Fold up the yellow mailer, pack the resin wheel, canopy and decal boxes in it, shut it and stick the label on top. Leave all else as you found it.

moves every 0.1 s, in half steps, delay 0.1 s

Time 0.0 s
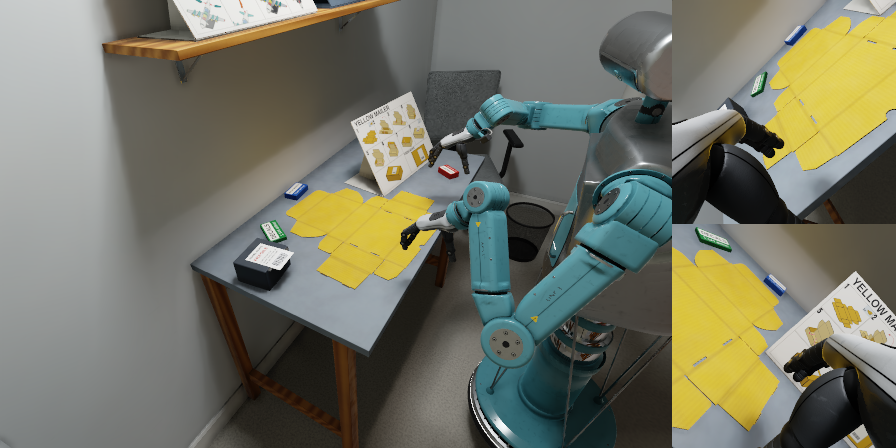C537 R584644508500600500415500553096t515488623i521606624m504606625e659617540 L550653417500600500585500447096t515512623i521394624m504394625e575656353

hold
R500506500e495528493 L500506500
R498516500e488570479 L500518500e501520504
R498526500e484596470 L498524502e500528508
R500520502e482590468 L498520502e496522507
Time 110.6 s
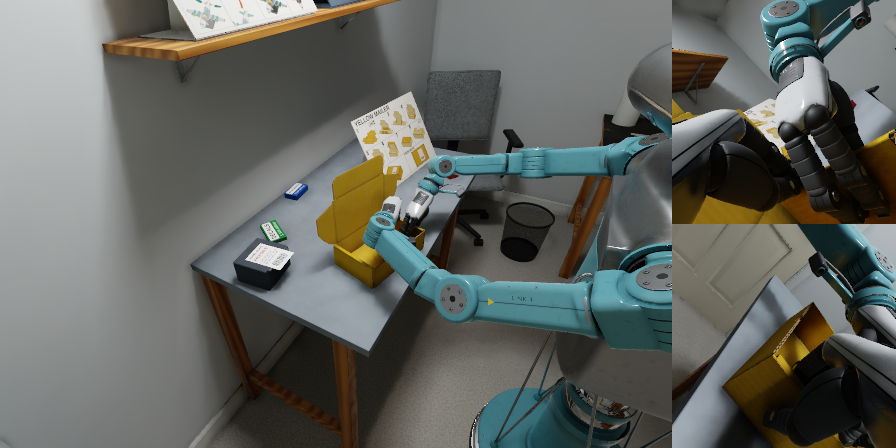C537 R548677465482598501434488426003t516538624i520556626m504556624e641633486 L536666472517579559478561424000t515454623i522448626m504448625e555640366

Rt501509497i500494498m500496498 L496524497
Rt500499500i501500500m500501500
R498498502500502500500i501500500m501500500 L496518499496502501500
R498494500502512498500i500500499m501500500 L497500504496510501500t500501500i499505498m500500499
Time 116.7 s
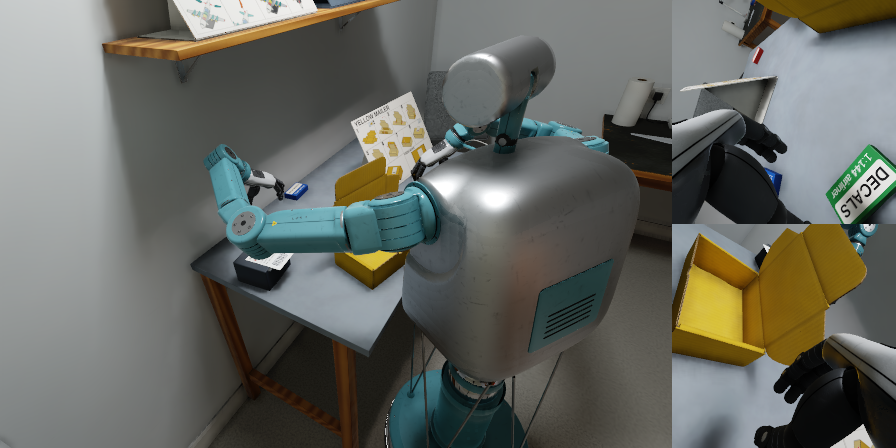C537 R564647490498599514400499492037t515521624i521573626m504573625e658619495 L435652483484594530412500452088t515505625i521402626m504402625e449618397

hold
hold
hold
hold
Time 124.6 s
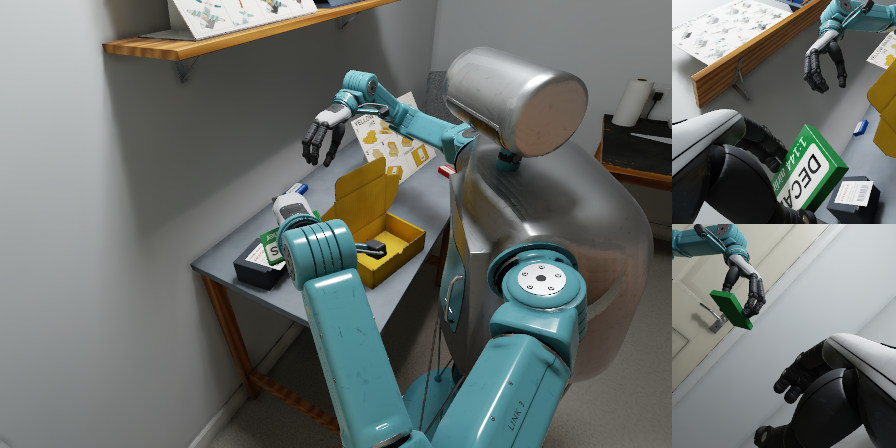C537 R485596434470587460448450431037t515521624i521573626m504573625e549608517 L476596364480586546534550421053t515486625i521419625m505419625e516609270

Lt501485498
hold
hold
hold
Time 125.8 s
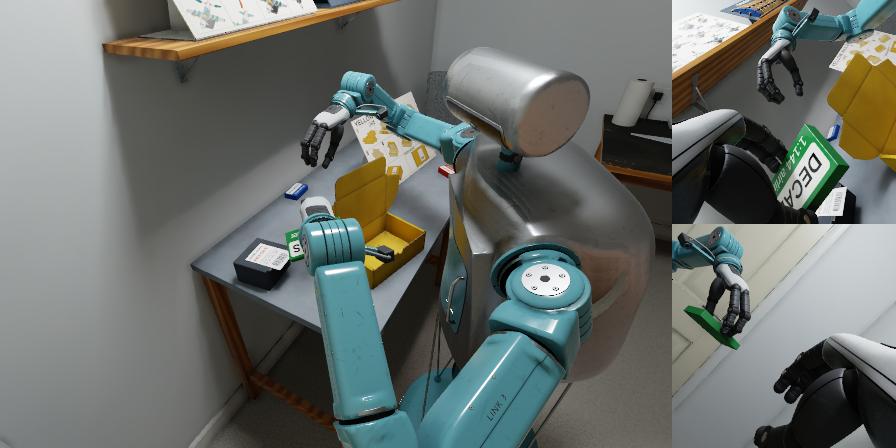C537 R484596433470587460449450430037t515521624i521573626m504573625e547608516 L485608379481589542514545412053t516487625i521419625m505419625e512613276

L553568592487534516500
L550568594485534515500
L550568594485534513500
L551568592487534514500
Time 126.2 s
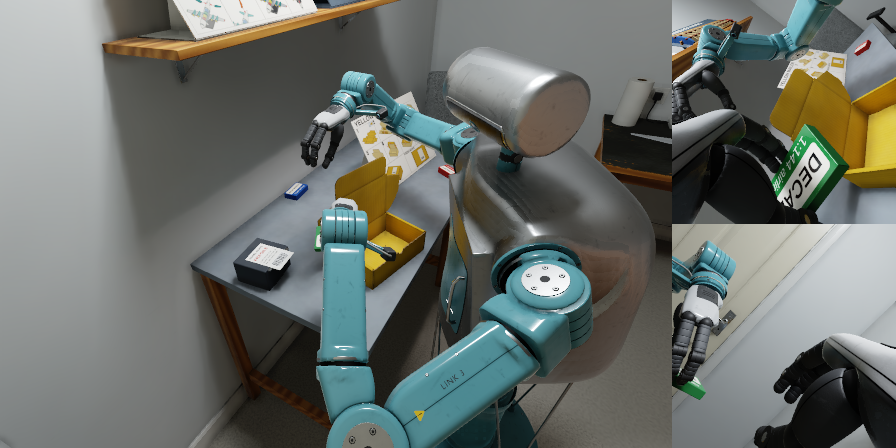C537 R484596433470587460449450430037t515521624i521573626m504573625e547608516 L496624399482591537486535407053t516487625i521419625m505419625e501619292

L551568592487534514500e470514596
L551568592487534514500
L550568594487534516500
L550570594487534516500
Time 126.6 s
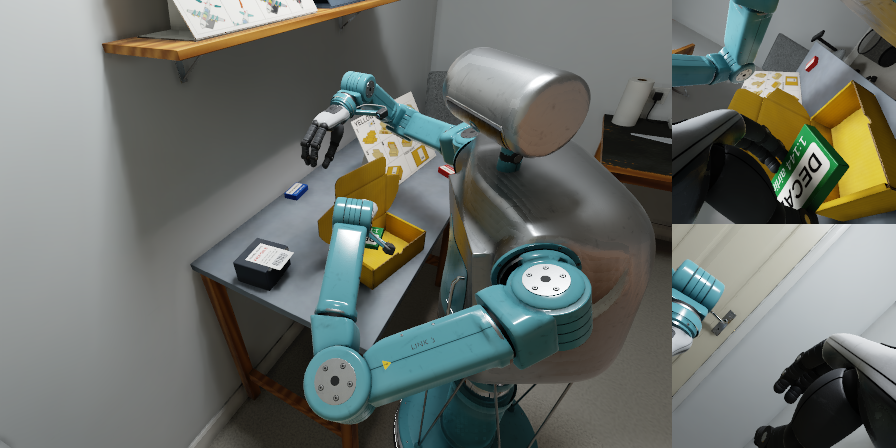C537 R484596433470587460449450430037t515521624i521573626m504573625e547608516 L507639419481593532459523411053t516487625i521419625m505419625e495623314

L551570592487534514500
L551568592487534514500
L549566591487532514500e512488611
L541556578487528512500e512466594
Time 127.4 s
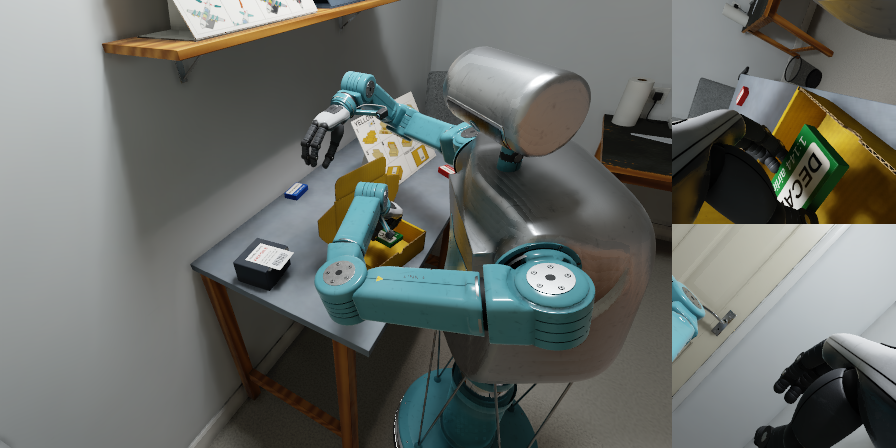C537 R484596433470587460449450430037t515521624i521573626m504573625e547608516 L524662449476594525426499433053t516487625i521419625m505419625e497619354

hold
hold
hold
L495526503
L493552507
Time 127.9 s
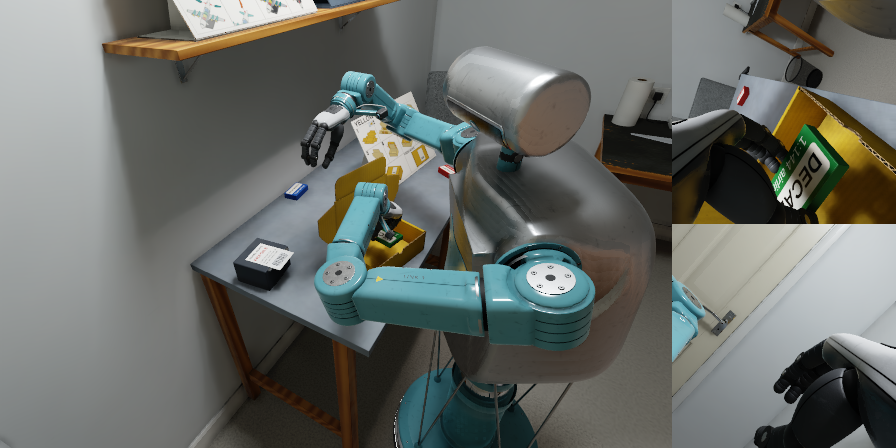C537 R484596433470587460449450430037t515521624i521573626m504573625e547608516 L523662449477594525426500432053t516487625i521419625m505419625e497619354

L494562507
L495560503
L498554502e513540498
L500546500e517544497
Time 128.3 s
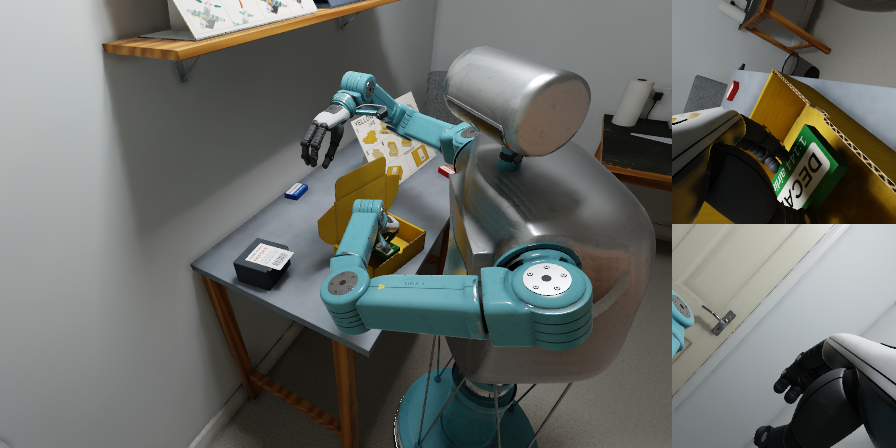C537 R484596433470587460449450430037t515521624i521573626m504573625e547608516 L522675450477594525426500432053t516487625i521419625m505419625e499625354

L500536500e515534497
L500524500t500488499i500506500m500506499
L500512500t500496500i500502500m500502500
Lt500501500i500499500m500499500
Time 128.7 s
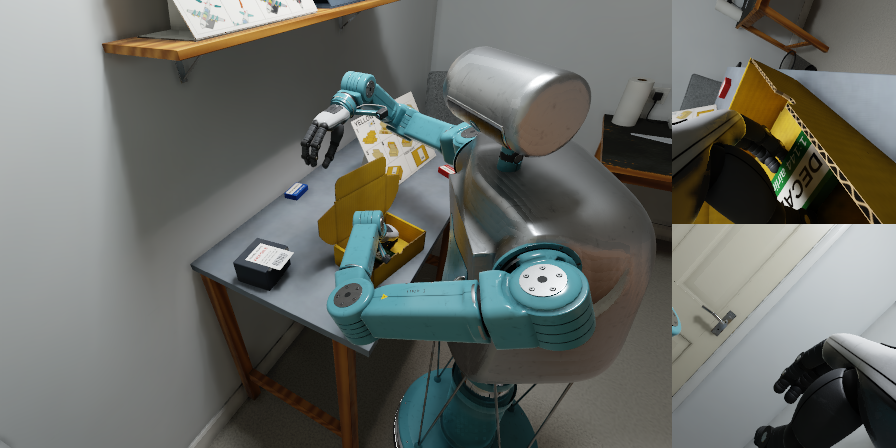C537 R484596433470587460449450430037t515521624i521573626m504573625e547608516 L522682450477594526426500432054t516487625i521419625m504419625e502632354

Lt500501500i500498500m500498500
Lt500501500i500497500m500498500
Lt500501500i500497500m500497500
Lt500505500i500493500m500495500
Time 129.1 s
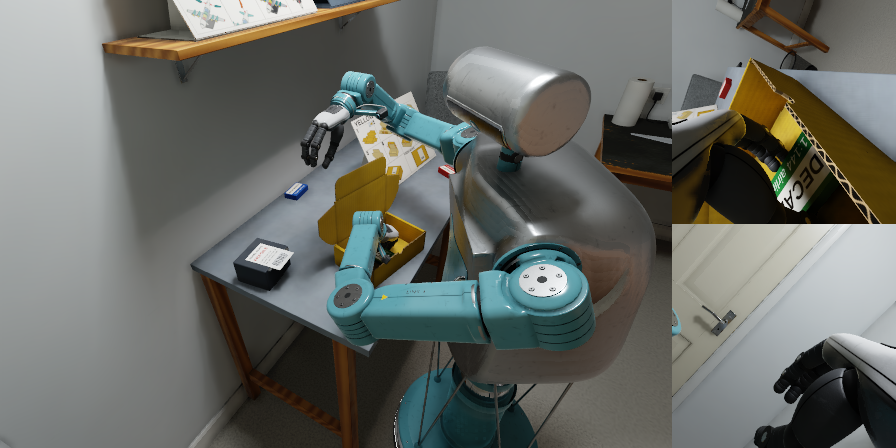C537 R484596433470587460449450430037t515521624i521573626m504573625e547608516 L522682450477594526426500432057t516490625i521418625m504417625e502633354

Lt500505500i500493500m500496500
Li500493500
Li501495500
Lt499500499
hold
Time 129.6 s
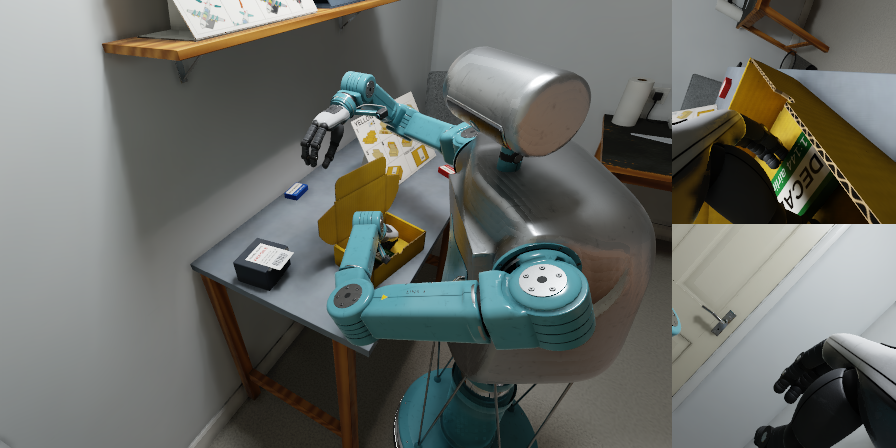C537 R484596433470587460449450430037t515521624i521573626m504573625e547608516 L522682450477594526426500432068t515494624i521411625m504413625e502633354

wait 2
R487528544503492496500t500497500i500502500m500503500 L503460496
R476558591506486493500t500492500i500508500m500509500 L506418493i500499500
R472570611507484493500t500486500i500513500m500514500 L507398495i500502500
R472570607511486496500t500483500i500516500m500516500 L503404486500498498500t500498500i500503500m500502500e475440493
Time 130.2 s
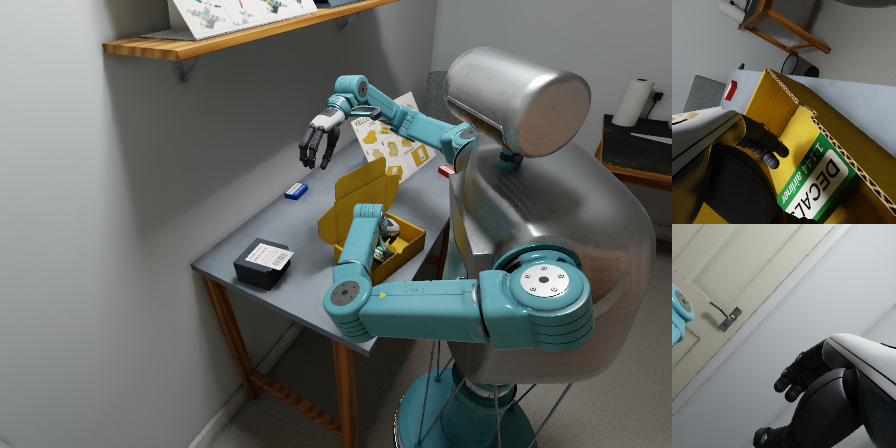C537 R482602443474588460451453427044t515518624i521576626m504576625e551610517 L523673450477594526426500432068t515494624i522409625m504413625e500629353

R473568605512488500500t500482500i500517500m500517500 L474434448504486489500t500496500i500502500m500501500e466454438
R473568605514490503500t500484500i500516500m500517500 L445468407510476480500t500491500i500504500m500503500e467490379
R473568605518494504500t500486498i500511499m500514500 L431484386511472476500t500500501i500503500m500501500e481514351
R473570603521498506500i500507499 L432486382509470475500e498518351
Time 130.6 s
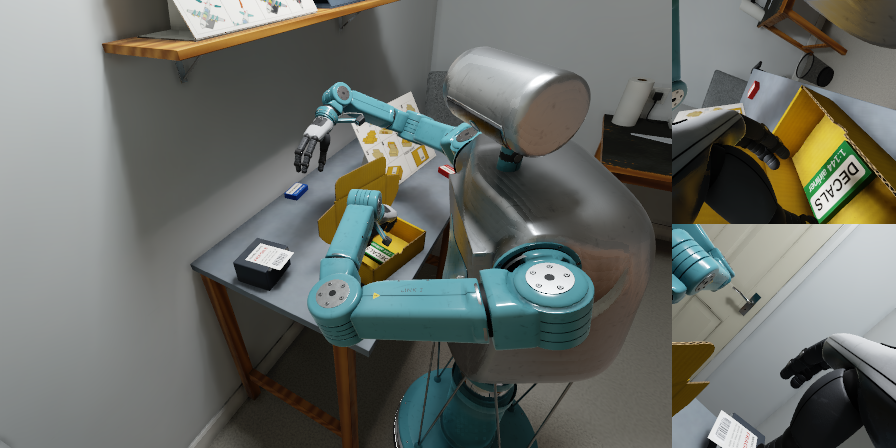C537 R476617466478591465458458419088t515495625i521598626m504598625e556614519 L518659439481594527433508426062t515490624i521413625m504414625e494621340

R475570605523500509500 L432486384507470477500e512512358
R475570605524502511500t500499500 L431486386506470479500t500501500
R475568603526506511500i500502499 L432486384504470480500
R475568603528510514500 L432486384502470480500
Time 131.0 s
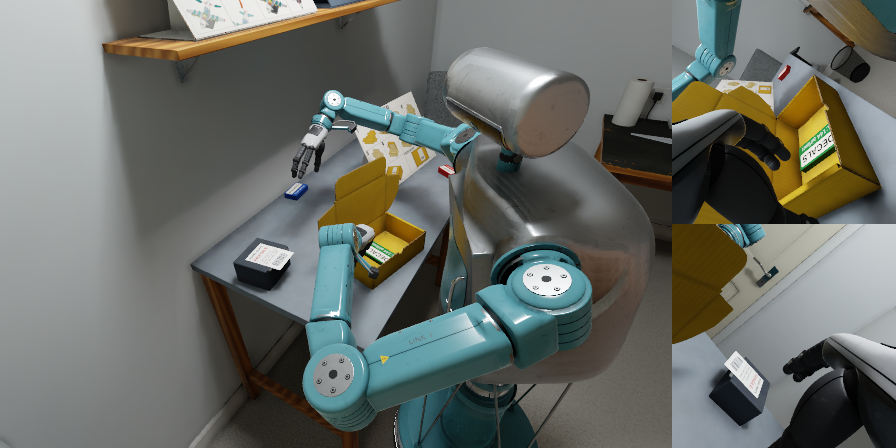C537 R470632489472594478461468413096t515488623i521604625m504606625e557616519 L503655414490595530454523414063t515492625i521414625m504415625e496623309

R475570603531512517500 L431486386500470482500
R475570603533514519500 L431486386499472484500
R475570601535518519500e518504504 L433488387497472485500e549476418
R475570601536522522500 L433486387496470487500e549472428
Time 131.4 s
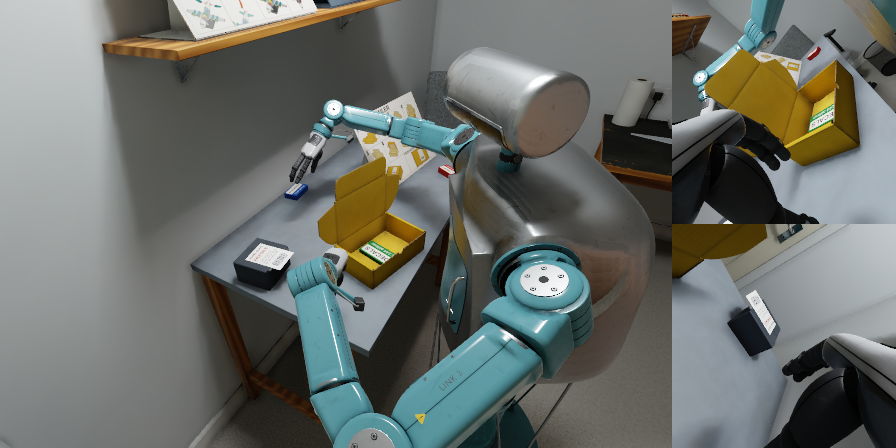C537 R464649515459591504456484412096t515488623i521602625m504606625e559618519 L487652386497595530480529406062t515492625i521414625m504415625e509620282

R475572601540526524500 L433484387494470489500e547474440
R474570597540526524500 L433486387494470491500e543474449
R478558579535524519500 L433486388493472493500
R482544560527520516500 L433484387491472494500
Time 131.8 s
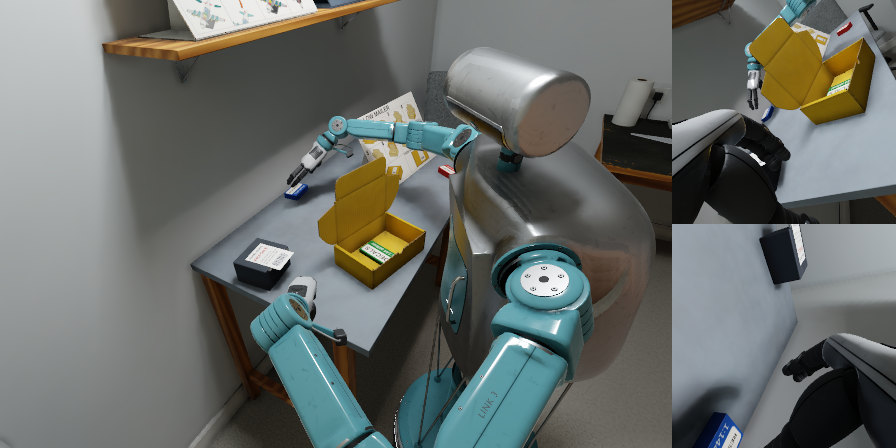C537 R459664537449578536442499418096t515488623i521602625m504606625e562622518 L473648362498597526504526404062t515492625i521414625m504415625e518615271

R490522531516512509500 L435484387491470496500
R496506509507504506500 L438484392490470498500
L447488408490474498500
L459490429492480500500
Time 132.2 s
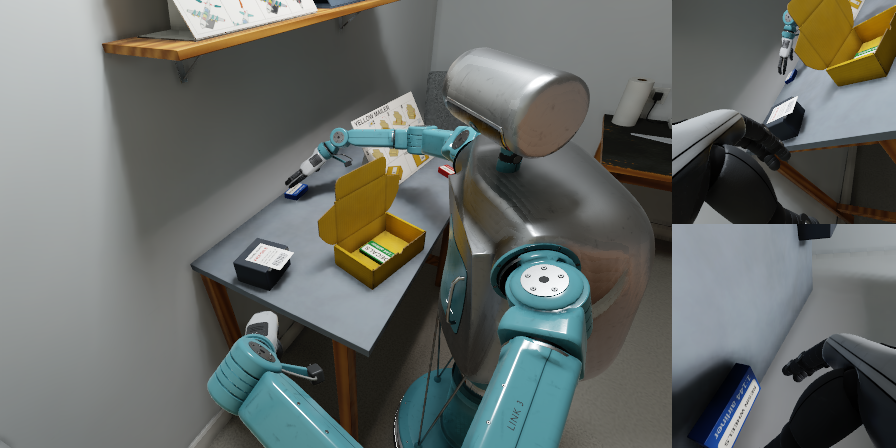C537 R457668544447571547437504423096t515488623i521602625m504606625e562624518 L461645340496598521523521405063t515492625i521414625m504415625e523612267

L475494460
L493498486498496502500
hold
hold
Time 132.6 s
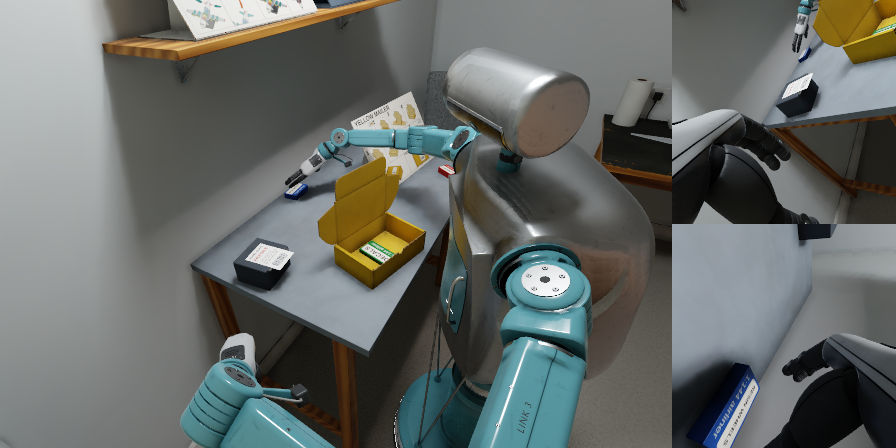C537 R457668544447570547437504423096t515488623i521602625m504606625e562624518 L455644330494598517532517407063t515492625i521414625m504415625e524611265

L500500502
hold
R493508505
R481520514500498500500
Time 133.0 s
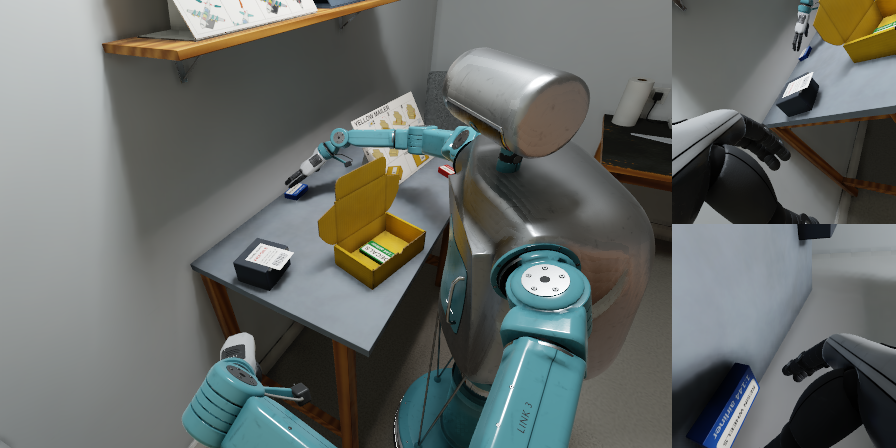C537 R457668544447570547437504423096t515488623i521602625m504606625e562624518 L455644330494598516532517407063t515492625i521414625m504415625e524611265

R474528517
R477534514500498500500
R486536507
R495538503
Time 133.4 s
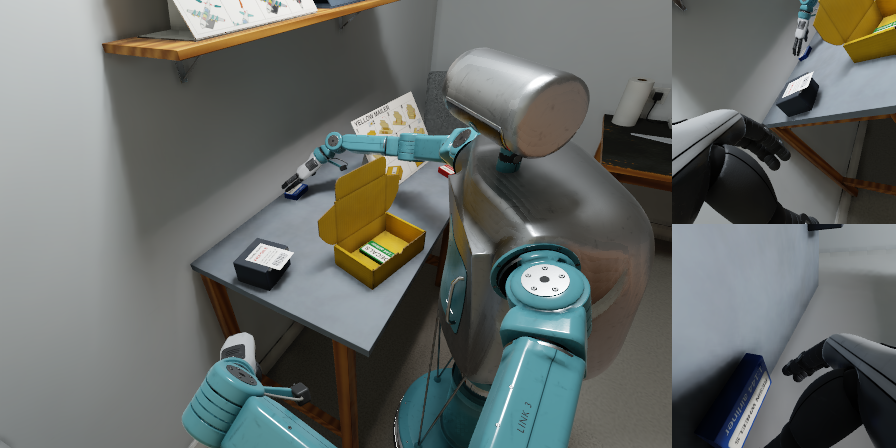C537 R452674547446571546438503422096t515488623i521602625m504606625e554628514 L455644330494598516532517407063t515492625i521414625m504415625e524611265

R500538500
R500536500
R500526500
R500514500
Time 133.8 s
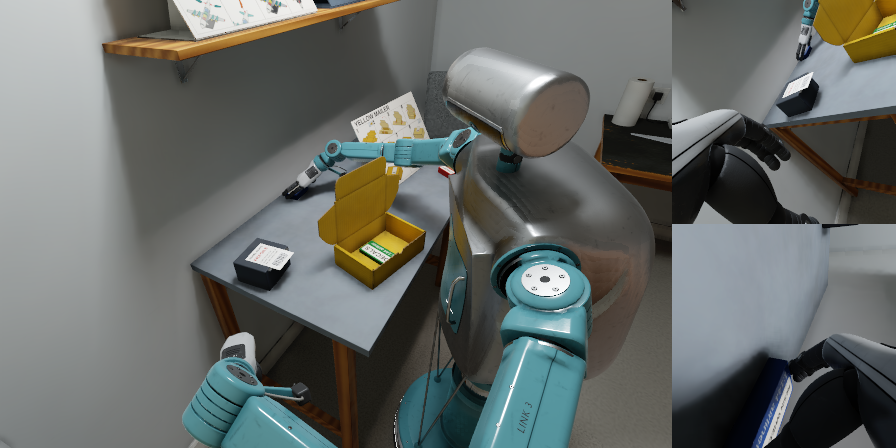C537 R452682547446571546438503422096t515488623i521602625m504606625e551632511 L455644330494598516532517407063t515492625i521414625m504415625e524611265

hold
R500502500
Ri500502499m500495500
Rm500489500
Rm500488500
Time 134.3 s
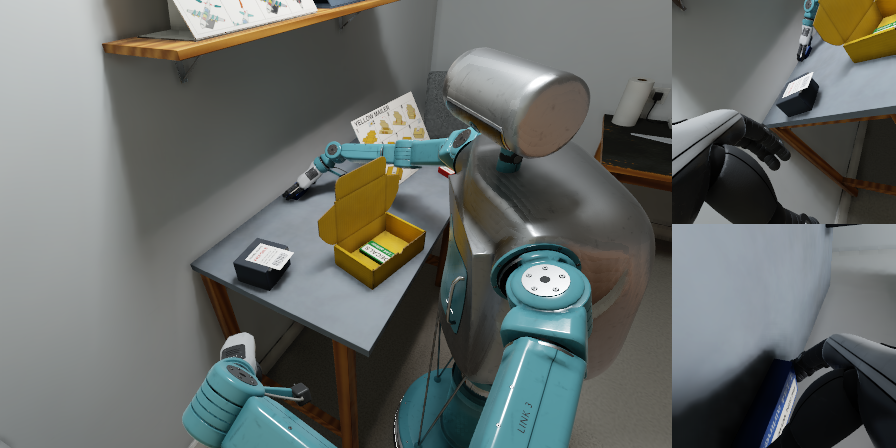C537 R452683547446570546438504422096t514487623i521602625m504605625e551632511 L455644330494598516532517407063t515492625i521414625m504415625e524611265

Rt502507502i500499500m500502500
Rt502514504i500496501m500504500
Rt502519505i500493502m500501501
R500502500500498500500
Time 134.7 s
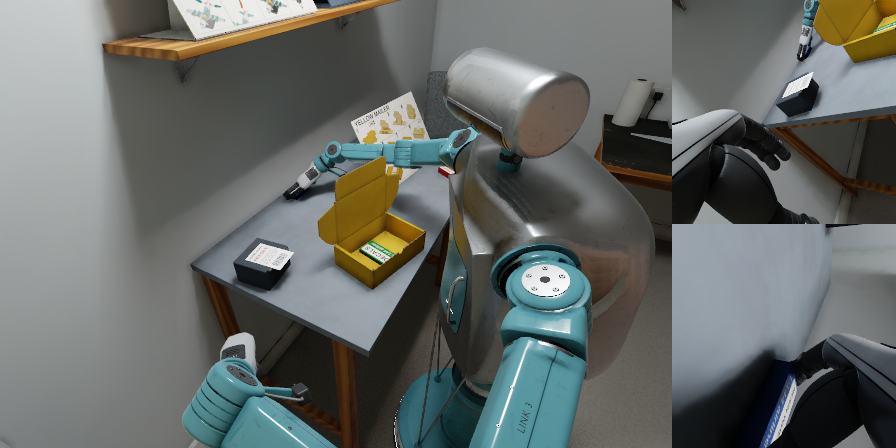C537 R452683547446570546438504422096t514488623i521599626m504601626e551632511 L455644330494598516532517407063t515492625i521414625m504415625e524611265

Rt502517504i500493502m500496501
Ri500492502m500496500
Rm500497500
hold
R500494498
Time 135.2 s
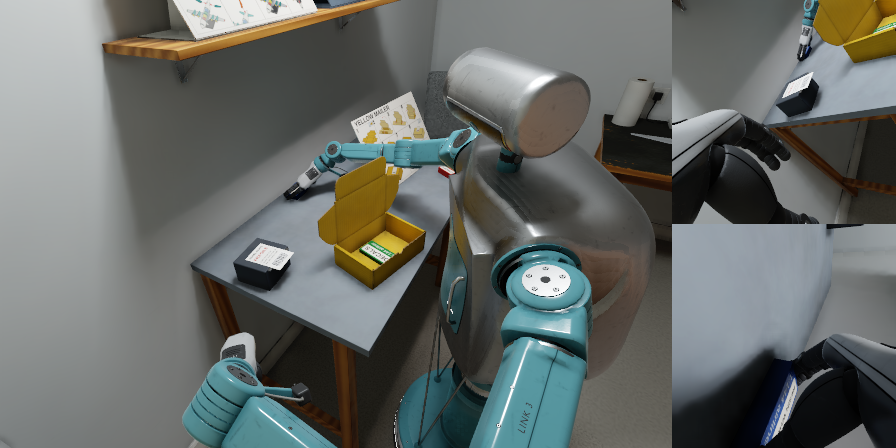C537 R452682547446570546438504421094t513490624i521599626m504600626e551632511 L455644330494598516532517407063t515492625i521414625m504415625e524611265

R505476495
R510464492t504516503i499491501m500496499
R512460492m500497500
R514450472489494496500t501507501i500496500m500497500
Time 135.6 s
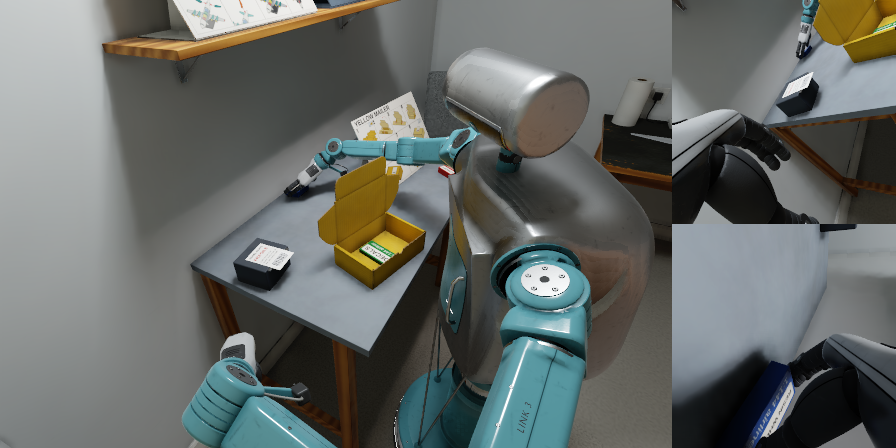C537 R453677546446571546438504421073t515505627i520590628m504596626e556630514 L455644330494598516532517407063t515492625i521414625m504415625e524611265

R521436435473482484500t500505500i500497499m500497500
R521440429471480482500t499490497i501507497
R510468459484488491500i501507498
R502492488t499491498i501504499e498490502
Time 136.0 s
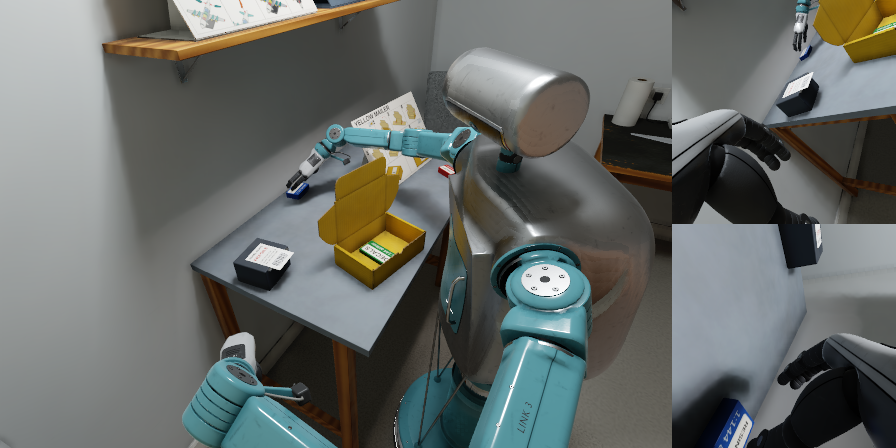C537 R457667535449580531446498416068t516508627i521589627m504594626e558625516 L455644330494598516532517407063t515492625i521414625m504415625e524611265

Rt500498500i500499500m500499500
Rt500507501i500494501m500497500
Rt500501500i500500499m500500499
Rt500502500i500499500m500499500
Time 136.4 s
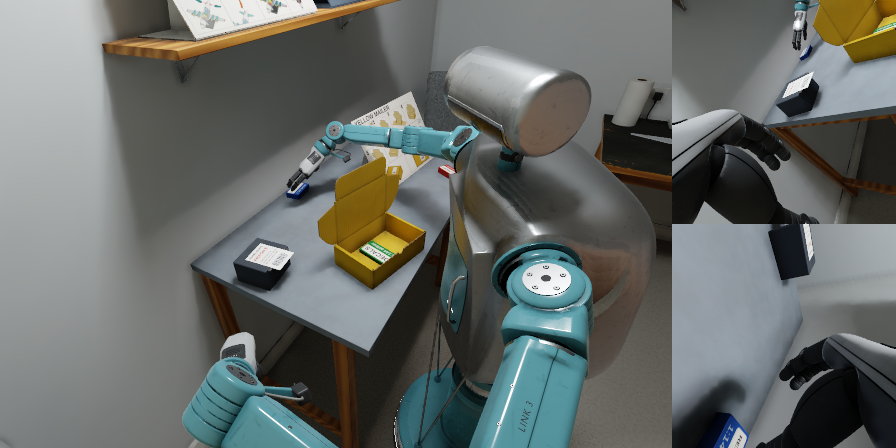C537 R457666533449581528447496415073t515503625i521590626m504592626e558624517 L455644330494598516532517407063t515492625i521414625m504415625e524610265

R501502504494514499500t500497499i500504500m500502500
R500506508484534497500i500503500m500502500
R502508513478544496500
R501508515476546495500
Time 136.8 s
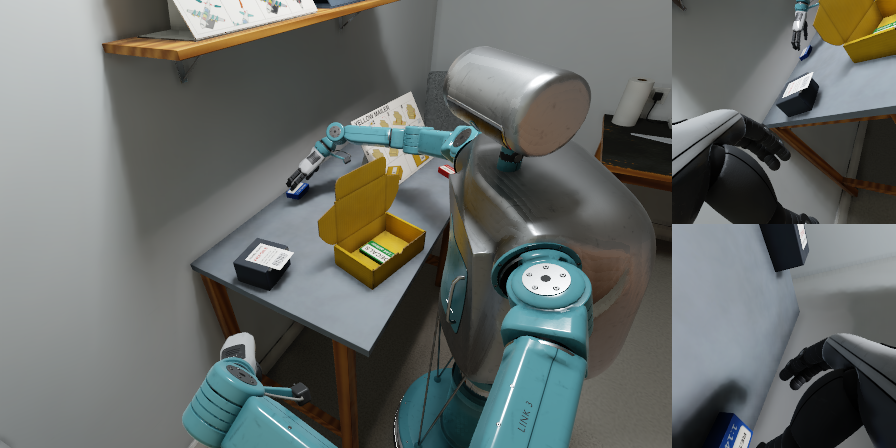C537 R458667534455584529434491425078t515501625i521594626m504593625e560623517 L455644330494598516532517407063t515492625i521414625m504415625e524610265

R501508515476546495500
R501508515476546495500
R501508515476548495500
R501508515476548495500
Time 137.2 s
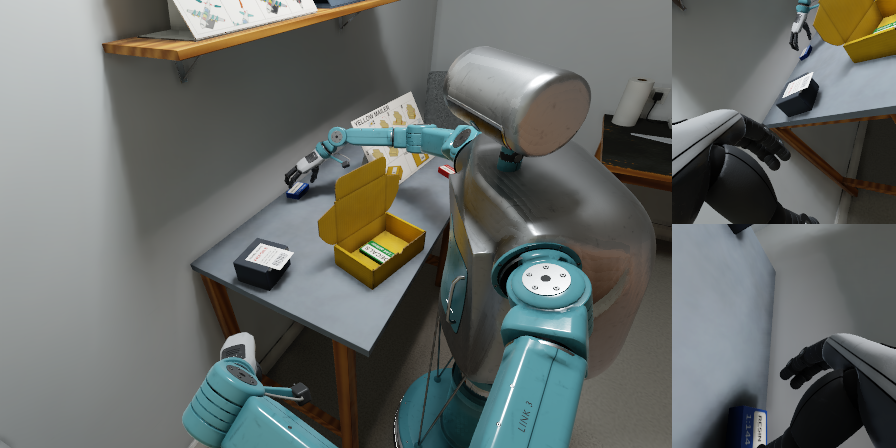C537 R458669538469591527413484454079t515500624i521594625m504594625e562622518 L455644330494598516532517407063t515492625i521414625m504415625e524610265

R502510513476546495500
R501508515476546495500
R501508515476548495500
R503510515477548493500
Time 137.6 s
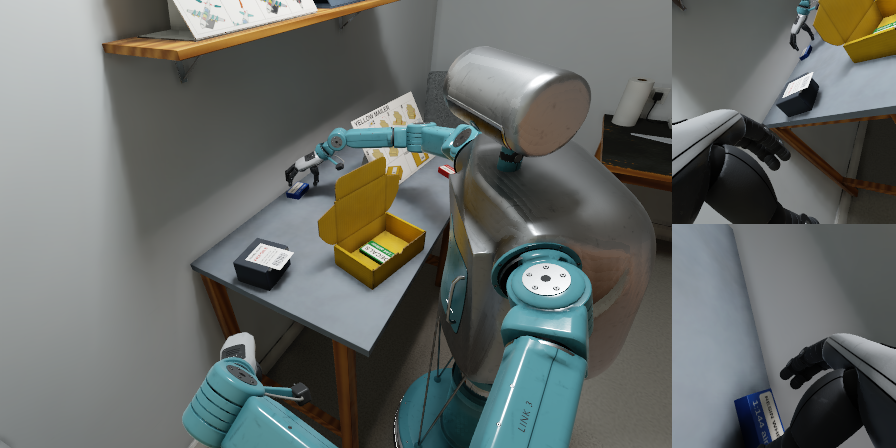C537 R459671540479596521403482486079t515500624i521594625m504594625e561621518 L455644330494598516532517407063t515492625i521414625m504415625e524610265

R503510515477548493500
R503508517478546496500
R501508515480542496500
R502508511484534497500
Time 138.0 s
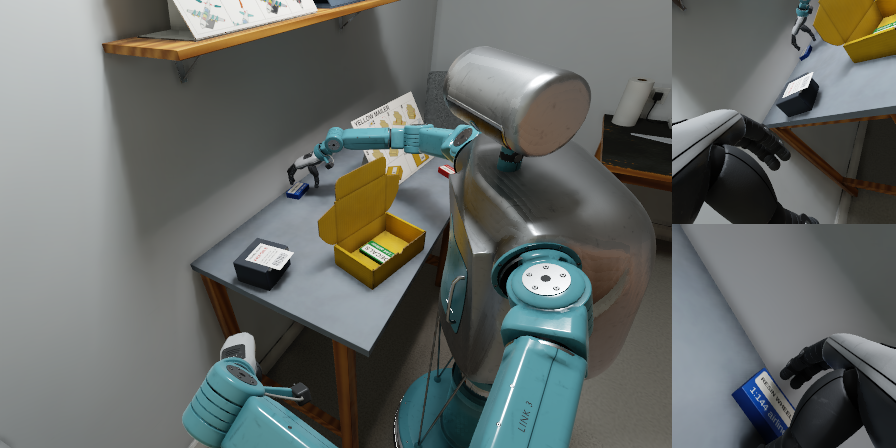C537 R460673543489599510404487523079t515500624i521594625m504594625e559622517 L455644330494598516532517407063t515492625i521414625m504415625e524610265

R498516508490520498500
R495528505496508499500
R493532503
R498528502
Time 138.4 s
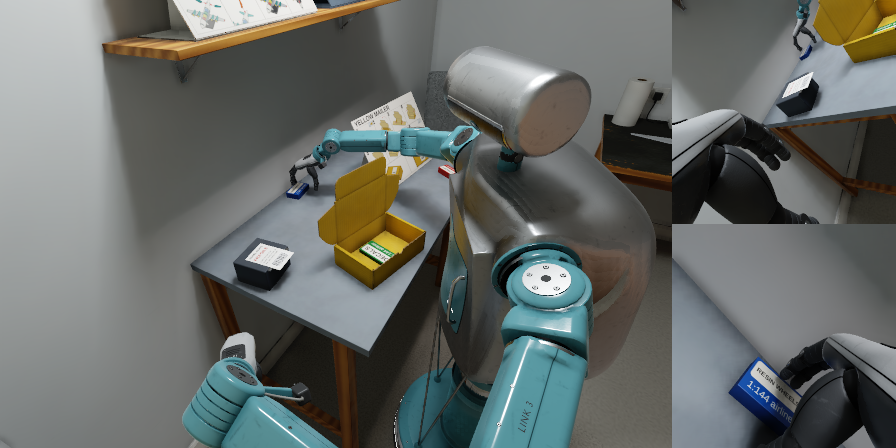C537 R460677545492600503409491540079t515500624i521594625m504594625e555625515 L455644330494598516532517407063t515492625i521414625m504415625e524610265

R502516498e502498500
R509510496
R515508495
R522508490
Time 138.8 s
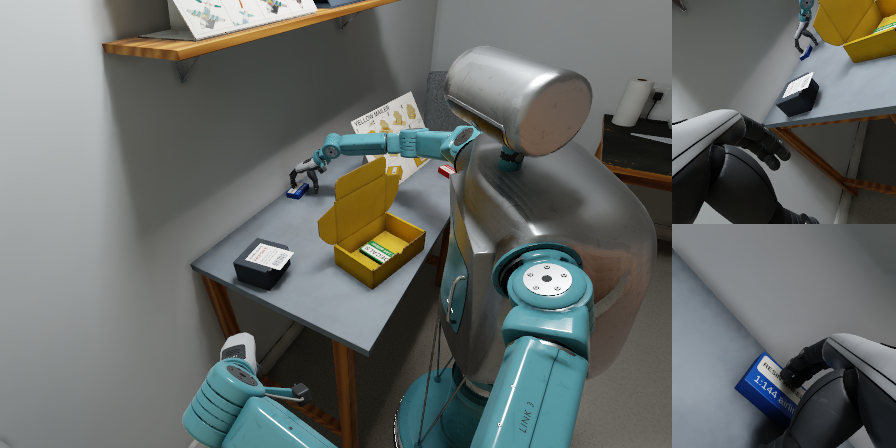C537 R460679545491599504409490540080t515500624i521594625m504596625e556625516 L455644330494598516532517407063t515492625i521414625m504415625e524610265

R527506489m500496501
R527506489m500494501
R522506490
R518506491m500493501
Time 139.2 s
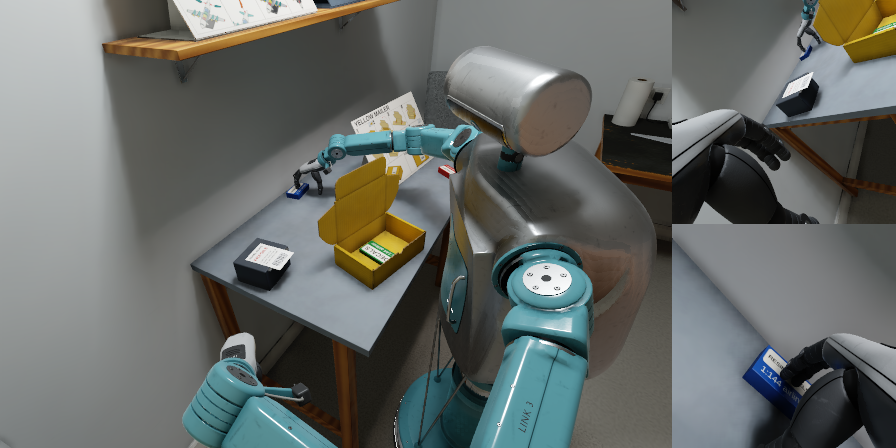C537 R464679543491599504409490540081t515500624i521594625m504597625e561623518 L455644330494598516532517407063t515492625i521414625m504415625e524610265

R511500494
R506488499m500493501
R491482504
R475480511m500500499
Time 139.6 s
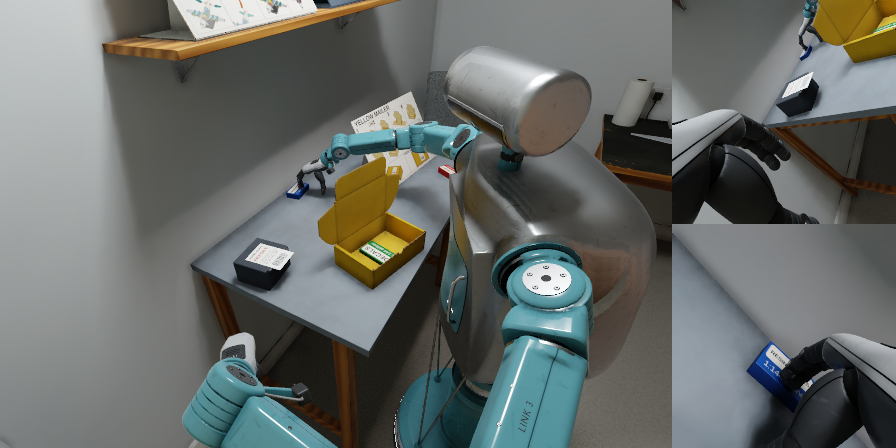C537 R467678542491600504409491540078t515500624i521594625m504592626e564621519 L455644330494598516532517407063t515492625i521414625m504415625e524610265

R466482516m500503499
R466484518m500504499
R475488511
Rm500501500
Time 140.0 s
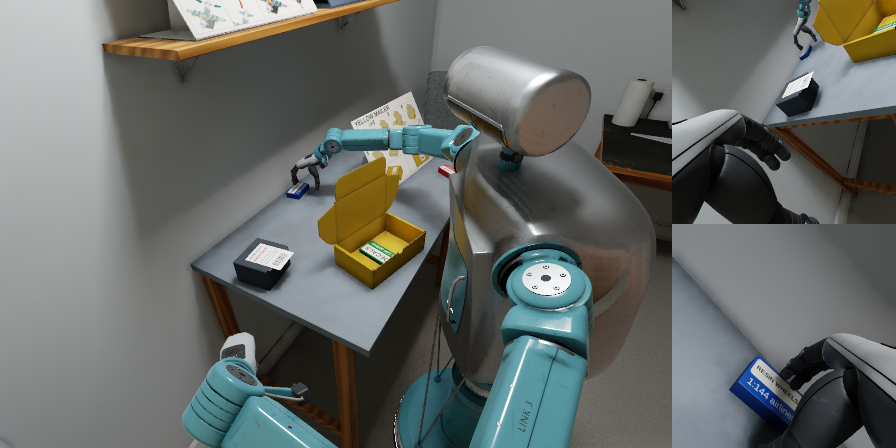C537 R461675545492600503409491540079t515500624i521594625m504593625e557623516 L455644330494598516532517407063t515492625i521414625m504415625e524610265

hold
hold
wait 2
R500500502
hold
